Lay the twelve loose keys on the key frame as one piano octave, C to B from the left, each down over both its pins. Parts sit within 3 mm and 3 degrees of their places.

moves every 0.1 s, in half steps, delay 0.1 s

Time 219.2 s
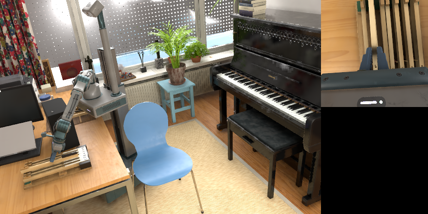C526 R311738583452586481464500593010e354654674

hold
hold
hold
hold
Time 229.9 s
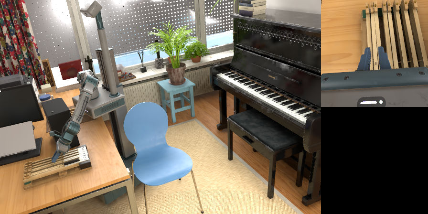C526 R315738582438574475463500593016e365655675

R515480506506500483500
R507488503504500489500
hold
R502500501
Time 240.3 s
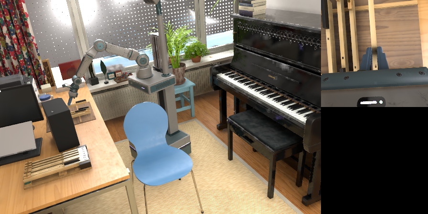C526 R272743793453586482464500593010e357631828

R504490501
R511478500
R528460494
R547448484
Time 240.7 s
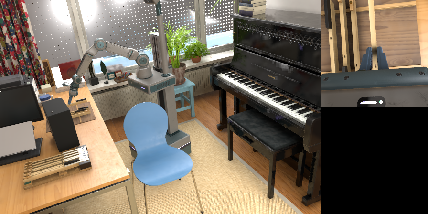C526 R273740793453586482464500593010e359628828

R570440469
R588442454
R599450443501498498500
R603460436501496498500
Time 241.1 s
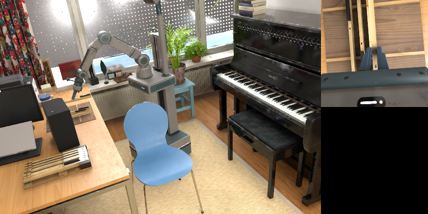C526 R289726785452586481464500593010e371614822

R605468433500496500500
R604474428500494500500
R605478426500492500500
R602482428501490498500
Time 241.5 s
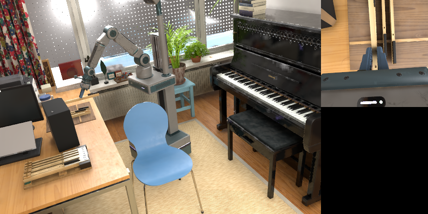C526 R312719770453586479460500592010e389604812

R604486424501486498500
R603490421500482500500
R600494418500478500500
R597498413500474500500
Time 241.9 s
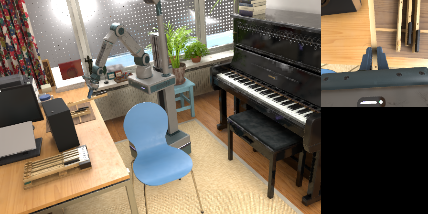C526 R334716753456586474450500586010e405599804

R592504409500470500500
R589510406500472500500
R584514402500482500500
R579514399500496500500e551522449
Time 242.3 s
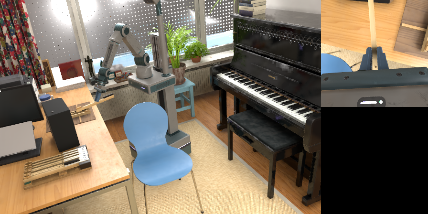C526 R354717733462586467434500575010e414600798

R574518400500514500500e574536434
R571522403498530499500
R572526401497538501500
R571532403499540502500
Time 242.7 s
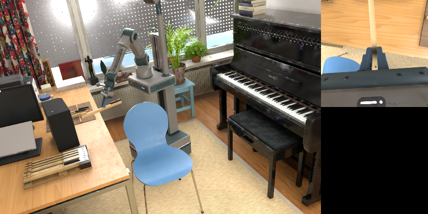C526 R370721711458586472445500583010e429608783

R568538404500534500500
R565542403500528500500
R560544403499518502500
R556546404499510502500
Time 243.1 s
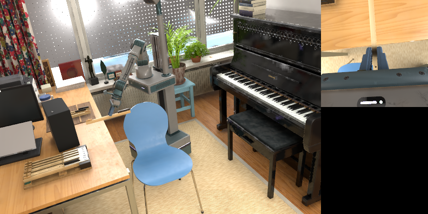C526 R383728693453586483465500594010e445628767

R545542414
R533538429498502499500
R518526451
R509516469
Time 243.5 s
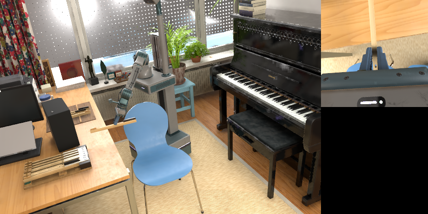C526 R394737675451586485470499595010e447648759

R505506487
R501502496
hold
hold
hold
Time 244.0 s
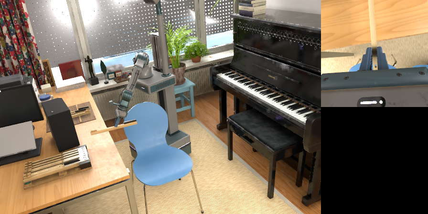C526 R395739670452586485470500595010e446653757

hold
hold
R499502502
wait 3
B502500500
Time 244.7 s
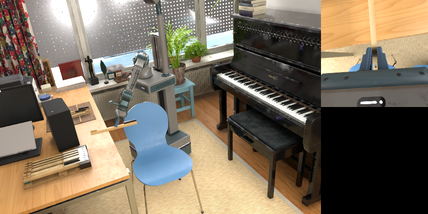C526 R395739671452586485470500595010e446653757

B508500500
B516500501
B524500502
B532500503
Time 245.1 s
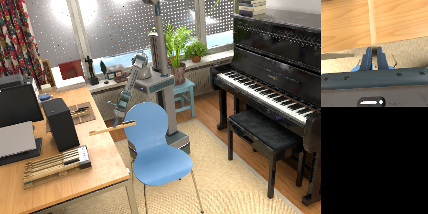C526 R393739669452586485470500595010e443653755

B540500503
R498502499 B548500504
B554500505
B558500505
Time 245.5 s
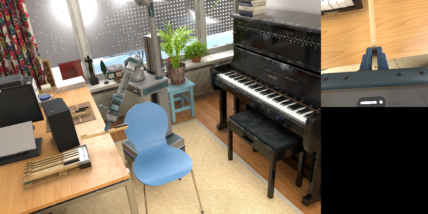C526 R381739658452586484469500595010e431653745

B562500505
B566501506
B569501506
B571501505
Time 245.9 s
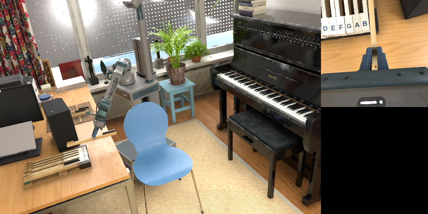C526 R360739638452586483467500594010e411653728

B571500503
B570500504
B568500505
B565501506
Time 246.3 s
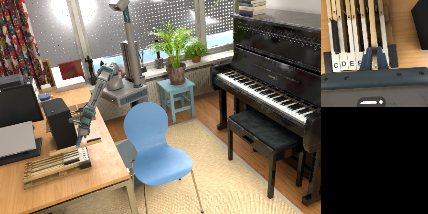C526 R338739618452586483466500594010e389653709

B562501506
B557500504
B552500502
B546500503
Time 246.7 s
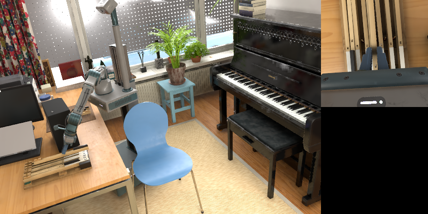C526 R322739601453586482465500593010e370653692

B539500503
B531500503
B522500502
B514500501
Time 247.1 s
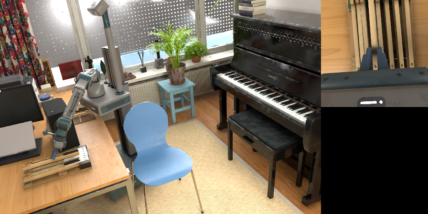C526 R311739590453586482464500593010e357653680

hold
hold
hold
hold
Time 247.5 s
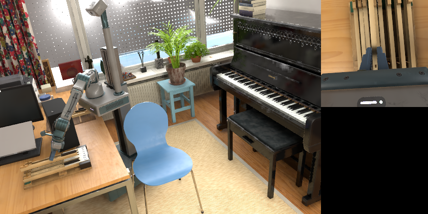C526 R310739588453586482464500593010e355653678

hold
hold
hold
R500504500
R503508499
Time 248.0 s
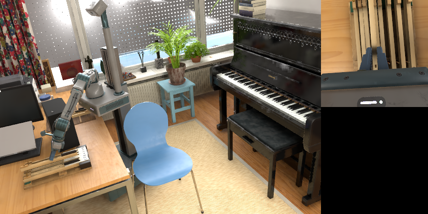C526 R310739588453586482464500593010e355653678

R505510498
R505512498
R505510498
R503510497498498499500
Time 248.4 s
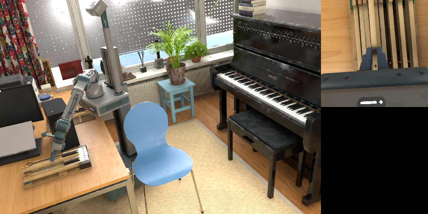C526 R310741588453586482464500593010e355655678

R501512498
R500514500500500500500
R500514500
R500512500
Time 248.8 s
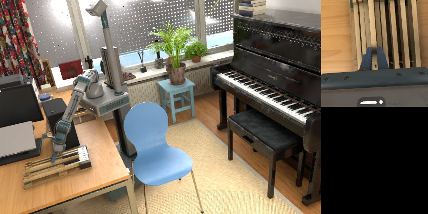C526 R311743588453586481463500593010e355656677

R499512502
R500512500
R500514500
R500514500
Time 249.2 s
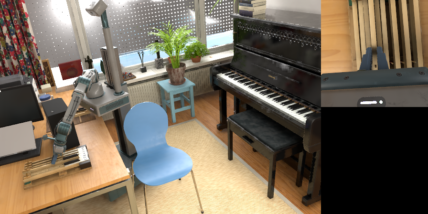C526 R311745588453586481463500593010e355658677

R500512500
R500512500
R500512500
R500510500
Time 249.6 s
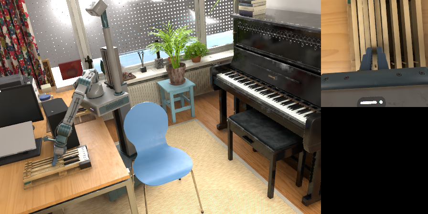C526 R311748588453586481463500593010e355660677

R500506500
hold
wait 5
R503502499
hold
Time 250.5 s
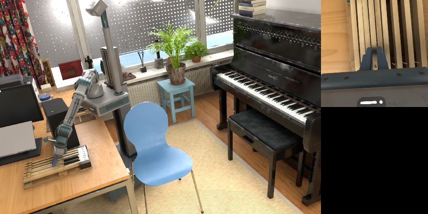C526 R311749588453586481463500593010e355660676

hold
R501502498500500500510
R501502498500500500506
hold
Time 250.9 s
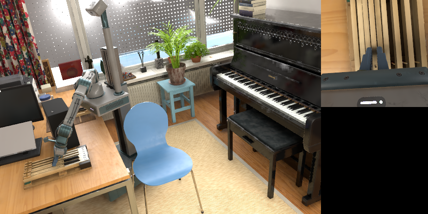C526 R311749588453586482463500593010e355661676

hold
hold
hold
R499500502
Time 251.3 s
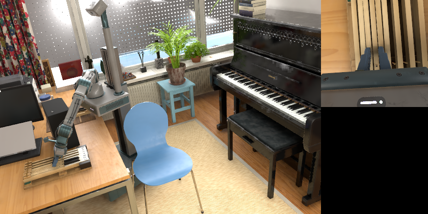C526 R311749587453586481463500593016e355661676

R499492502
R500482500
R502462501
R505446504
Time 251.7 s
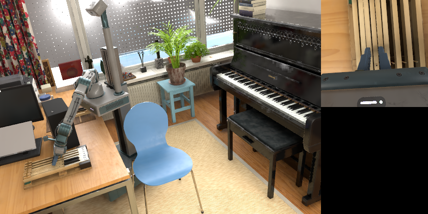C526 R311747587453586481463500593016e355659677

R514438508
R522440510
R520456510
R512474507
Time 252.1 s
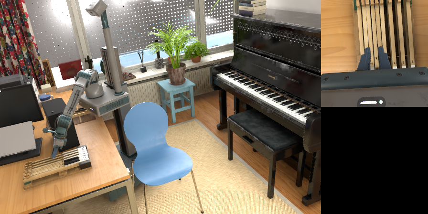C526 R315733589453586481463500593016e358650679

R506488502
hold
hold
hold
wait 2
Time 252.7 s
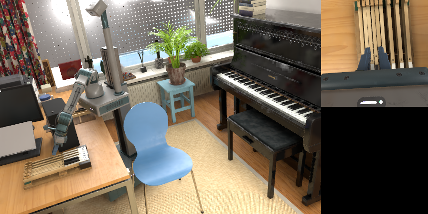C526 R316730589453586481463500593016e359647681

B495500500
B486500499
B475500498
B464500497
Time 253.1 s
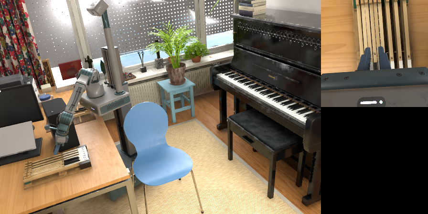C526 R318730592453586482463500593016e361647682

B455500496
B448500494
B441500493
B436501493
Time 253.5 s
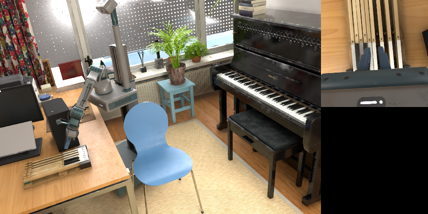C526 R332730605453586482464500593016e374647694

B434501494
B433500495
B434500495
B436501494
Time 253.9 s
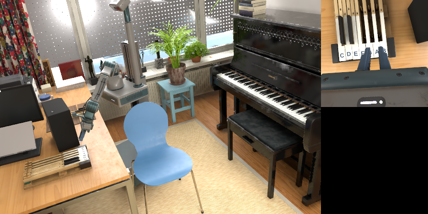C526 R351730625452586483466500594016e394647712

B441501493
B447500496
B455500498
B463500497
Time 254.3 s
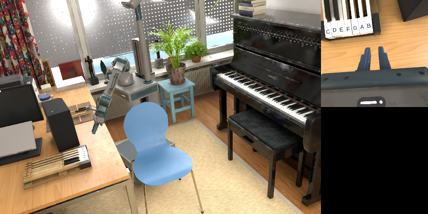C526 R367730641452586484468500595016e412647728

B473500497
B484500498
hold
hold
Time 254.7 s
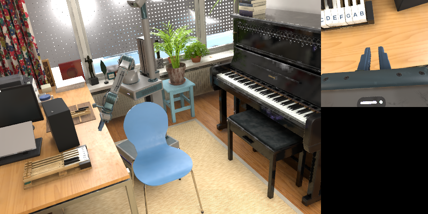C526 R374730648452586484468500595016e421647736

hold
hold
hold
hold
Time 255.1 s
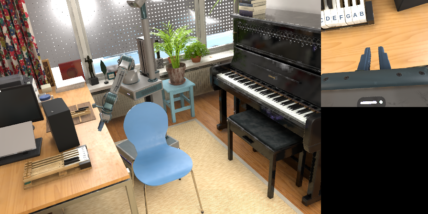C526 R373730647452586484468500595016e421647736

R494500511
R485498522
R471494542
R456492560501500498500
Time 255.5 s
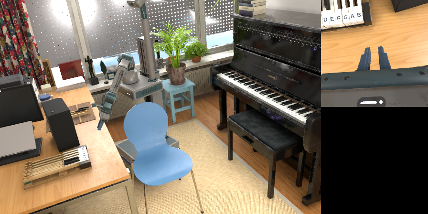C526 R371730650452586484468500595016e421644737

R440488578
R429488591501498496500
R423488597502490494500
R421488596503480493500
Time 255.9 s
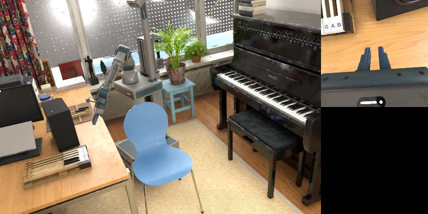C526 R358727668454587483467500594016e419630743

R420488594505470491500
R421490590505462491500
R428492584505456491500
R434494578507454492500
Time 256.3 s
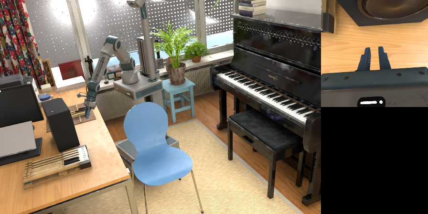C526 R340724688464590476445500583016e401613754

R439496571509450493500
R442498568508448495500
R445498567507446494500
R447500566508440495500
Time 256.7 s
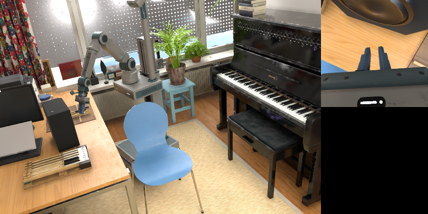C526 R328723703478593471418499557016e375606771

R445500565510436495500
R448502564510434497500
R451504561510434497500
R455504558509432499500
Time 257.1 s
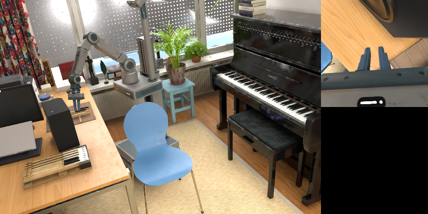C526 R317722717495595470401499513016e353607791

R459504553507432498500
R464504549506432500500
R466504545506430502500
R470504540506430502500
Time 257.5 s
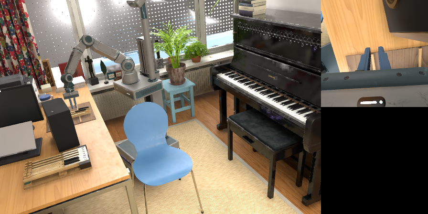C526 R308722728509597477407500462016e339614804

R471504538504432501500
R475506533502432501500
R478506530502432501500
R479506528502432501500
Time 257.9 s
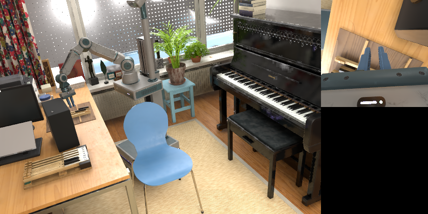C526 R302723736518597486439500421016e332622810

R479504528500432500500
R478506530501432498500
R475510531501432496500
R467514537502432494500
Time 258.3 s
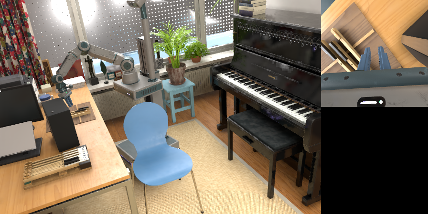C526 R298724743523597497486500401016e327629813

R459520546502432494500
R446536559501444492500
R436552568502460490500
R446564559504478491500
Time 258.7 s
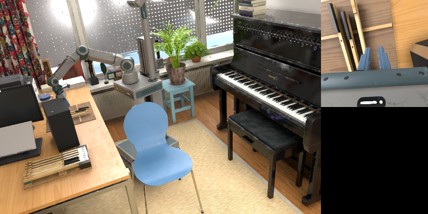C526 R288730754528596508530500405016e322639813

R464568538504492495500
R483554517
R493536506500500500500
R499518502
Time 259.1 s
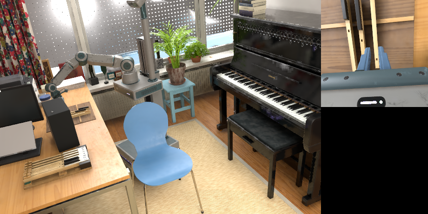C526 R281742761530595512536500407016e318650814

R500508500
hold
R500502500
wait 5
R500508500
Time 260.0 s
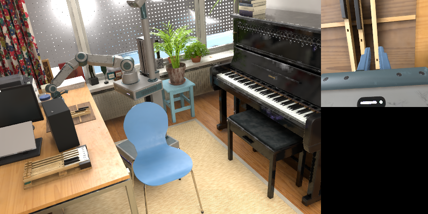C526 R281743761530595512536500407016e317652814

R501516498
R501528496499500497500
R501536496
R501540498
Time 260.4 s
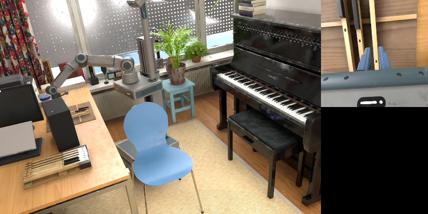C526 R281747761531594511536499407016e317654813

R501538498e496522500
R500528500
R500520500
hold
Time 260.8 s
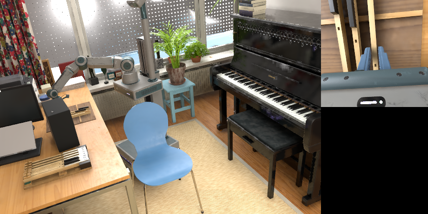C526 R281754760532594511536499407016e316659812

R500504500
R499502502500500500484
hold
hold
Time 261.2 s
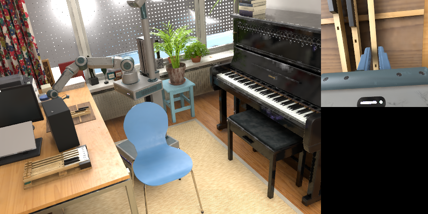C526 R281754760531594511536499407016e316660812

hold
hold
hold
R500500500
R500492500
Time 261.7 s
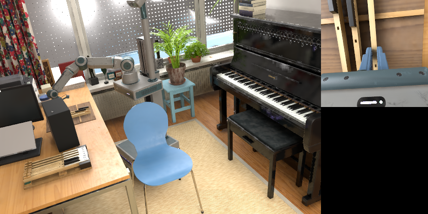C526 R281755760531594511536499407010e316660812

R500480500
R500464500
R500454500
R501460498
